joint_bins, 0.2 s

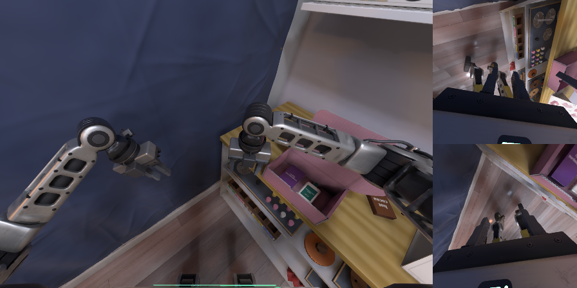R joints 58 31 -70 112 65 -101 83, 378 -91 933, 0 0 -100, -17 -98 0, 69. L joints 16 41 -19 124 66 -98 55, 355 173 940, 6 -40 -91, 16 -90 40, 30. Torso joints 474. Base. Head 0 48. Camera 119 0 1345, 67 0 -74, 0 -100 0

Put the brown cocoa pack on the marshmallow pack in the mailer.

128 128 128 128 128 128 128 161 128 128 128 128 128 128 128 70 128 138 127 101 128 128
